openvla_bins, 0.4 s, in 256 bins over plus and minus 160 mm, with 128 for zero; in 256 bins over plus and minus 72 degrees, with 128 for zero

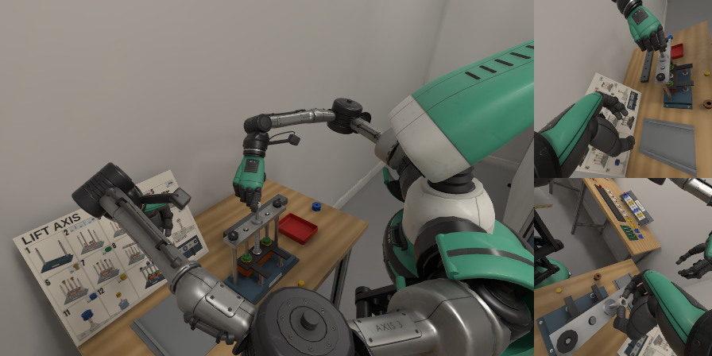R -30 79 815, -2 85 52, -16 51 -85, 7, tips 17 31 107, 18 60 109, 6 45 63, -10 43 56, -22 42 51. L -222 129 622, -3 85 52, 0 52 -85, 40, tips 15 -20 124, 24 -74 125, 7 -75 125, -10 -40 66, -21 -39 59. Base. Camera 1498, 1 -86 -51

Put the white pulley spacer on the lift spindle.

128 131 130 128 128 128 0 128 128 128 128 128 128 128 128 128 128 128 128 128 128 128 128 128 128 128 128 128 105 128 128 128 128 128 128 128 128 128 128 128 128 128 128 128 128 128 128
